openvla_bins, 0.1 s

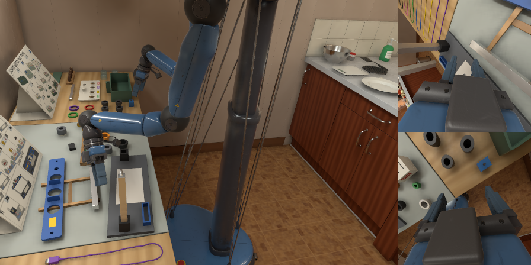R -331 -225 1639, -34 82 46, 14 -44 89, 94. L -343 173 1057, 22 97 -11, -51 21 83, 37. Base. Camera 813, 8 -85 -52

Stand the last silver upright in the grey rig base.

128 128 128 128 128 128 255 126 127 129 127 114 131 101 128 128 128
